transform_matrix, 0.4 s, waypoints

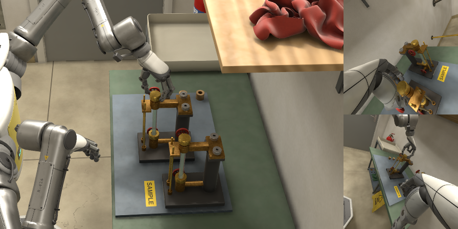R 312 -260 298, 0 0 -100, 79 61 0, 104, tips 9 -10 133, 25 112 135, 7 113 135, -11 113 131. L 584 45 282, -1 1 -100, -85 53 1, 42, tips 14 -22 134, 25 -80 135, 6 -80 135, -11 -43 71. Base. Camera 385 -1311 1472, 14 72 -68, 99 -14 5
right matrix: -0.608 0.794 -0.001 0.312 0.794 0.608 -0.001 -0.260 0.000 -0.002 -1.000 0.298; gripper: 0.104; thumb: 0.009 -0.010 0.133; index: 0.025 0.112 0.135; middle: 0.007 0.113 0.135; ring: -0.011 0.113 0.131
left matrix: -0.531 -0.847 -0.007 0.584 -0.847 0.531 0.008 0.045 -0.003 0.010 -1.000 0.282; gripper: 0.042; thumb: 0.014 -0.022 0.134; index: 0.025 -0.080 0.135; middle: 0.006 -0.080 0.135; ring: -0.011 -0.043 0.071
base: 0.000 0.000 0.000

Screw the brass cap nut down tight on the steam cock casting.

right matrix: -0.607 0.794 -0.001 0.313 0.794 0.607 -0.001 -0.260 0.000 -0.001 -1.000 0.298
left matrix: 0.266 -0.964 0.008 0.586 -0.964 -0.266 0.003 0.044 -0.001 -0.009 -1.000 0.282; index: 0.026 -0.079 0.136
